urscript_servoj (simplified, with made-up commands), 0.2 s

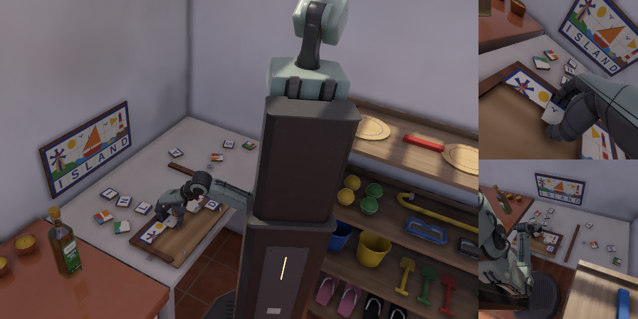R joints -85 -12 125 -14 -78 22, 144 397 31, 0 0 -100, 48 88 0, 54, tips 19 18 149, 31 91 150, 8 91 150, -14 52 67. Torso joints 635. Base. Camera -954 224 1145, 81 -6 -59, -1 -100 8
servoj([-1.4894, -0.2147, 2.1810, -0.2480, -1.3668, 0.3913])
rq_move(134)
set_thumb([0.019, 0.018, 0.149])
set_index([0.031, 0.091, 0.150])
set_middle([0.008, 0.091, 0.150])
set_ring([-0.014, 0.052, 0.067])
set_torso([0.635])
set_base([0.000, 0.000, 0.0000])

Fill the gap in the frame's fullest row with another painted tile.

servoj([-1.5173, -0.2600, 2.2017, -0.2995, -1.2819, 0.4298])
rq_move(129)
set_thumb([0.019, 0.016, 0.149])
set_index([0.031, 0.093, 0.150])
set_middle([0.008, 0.094, 0.150])
set_base([0.000, 0.000, 0.0002])
